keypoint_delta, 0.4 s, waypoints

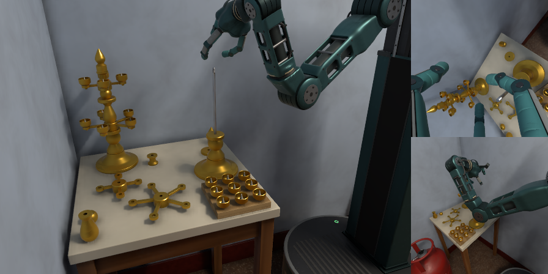R 34 147 961, -35 74 57, 17 65 -74, 77, tips 0 -65 153, 19 11 153, -46 27 153. Base. Camera 1252, -1 41 91, 100 3 0

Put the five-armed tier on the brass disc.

R429530454444460486501490536t500500500i500500500m500500500 B500500500
